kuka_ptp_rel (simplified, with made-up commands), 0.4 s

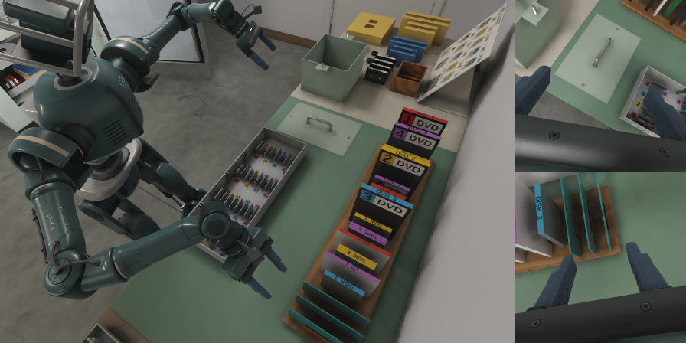R joints 83 49 -76 85 -128 75 56, 645 -342 194, 60 -22 -77, -33 -94 0, 60. L joints 84 84 -62 119 -106 73 36, 484 380 293, 70 0 -71, -1 -100 0, 110. Torso joints 409. Base. Camera 708 -553 892, -20 58 -79, 97 23 -7

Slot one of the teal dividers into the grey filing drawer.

R: PTP_REL {A1 -5.71, A2 -2.10, A3 -1.37, A4 -7.01, A5 -3.29, A6 -8.39, A7 -0.02}
R: GRIP(13.0)
